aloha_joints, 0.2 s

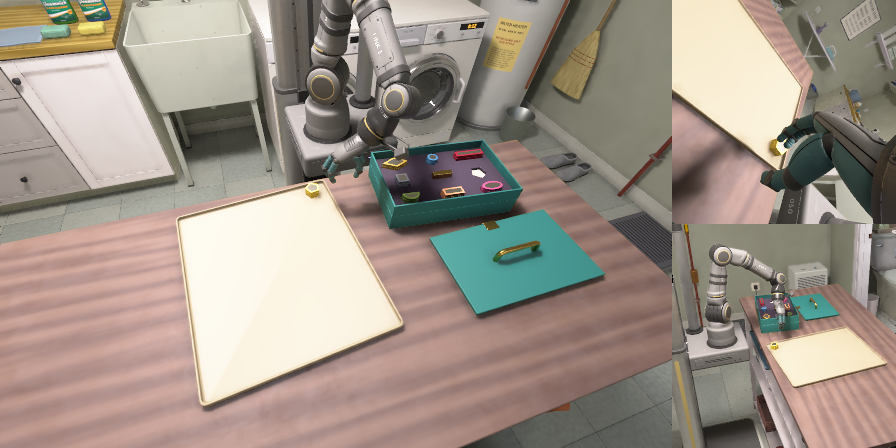R joints -58 5 -49 125 -30 73 117, 340 -43 949, -15 3 -99, -11 -99 -1, 43, tips 13 11 104, 20 67 105, 6 67 105. Torso joints 525. Base. Camera 903 -253 1478, -61 21 -76, 30 95 2
[-1.012, 0.089, -0.847, 2.184, -0.531, 1.269, 2.042, 0.54, 0.013, 0.011, 0.104, 0.020, 0.067, 0.105, 0.006, 0.067, 0.105, 0.525, 0.000, 0.000, 0.000]

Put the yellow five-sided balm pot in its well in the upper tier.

[-0.931, 0.053, -0.910, 2.311, -0.619, 1.183, 1.984, 0.53, 0.013, 0.011, 0.104, 0.020, 0.067, 0.105, 0.006, 0.067, 0.105, 0.525, 0.000, 0.000, 0.000]
